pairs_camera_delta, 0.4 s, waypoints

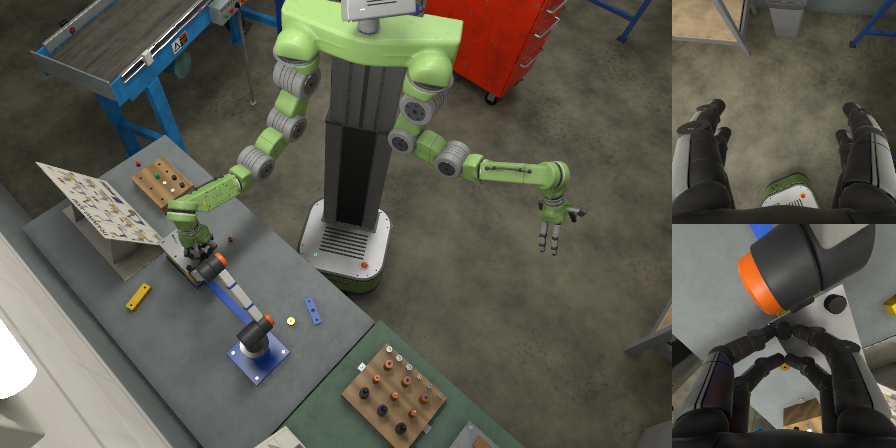R -450 90 1517, -3 50 87, -95 27 -19, 16, tips 19 -16 147, 18 16 147, -18 8 144, -18 -7 144. L 718 31 1457, 39 68 62, -61 69 -38, 126, tips 18 74 147, 18 -74 147, -18 -74 147, -18 74 147. Base. Camera 1505, 4 -51 -86

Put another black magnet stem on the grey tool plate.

R: position x=+1 y=-4 z=-7 grip=+12 thumb thumb_x=+0 thumb_y=-7 thumb_z=+0 index index_x=+0 index_y=+6 index_z=+0 middle middle_x=+0 middle_y=+12 middle_z=+2 ring ring_x=+0 ring_y=-13 ring_z=+2 | L: position x=+0 y=+0 z=+0 index index_x=+0 index_y=+0 index_z=+0 middle middle_x=+0 middle_y=+0 middle_z=+0 | base forward=+0 left=+0 turn_left=+0.0
